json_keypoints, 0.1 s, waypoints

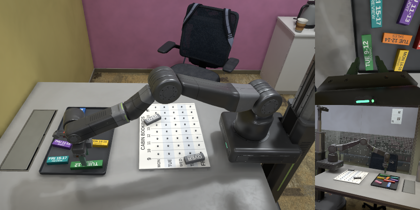R 796 125 67, 0 0 -100, 9 -100 0, 47. Base. Camera 482 793 932, 0 -77 -64, -100 -1 1
{"arm": {"points": [796.4, 124.3, 187.3, 793.3, 157.7, 67.4, 799.1, 91.5, 67.2]}, "base": [0.0, 0.0, 0.000]}

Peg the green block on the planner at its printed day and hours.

{"arm": {"points": [796.5, 124.3, 184.4, 793.4, 157.6, 64.4, 799.2, 91.4, 64.3]}, "base": [0.3, 0.1, 0.000]}
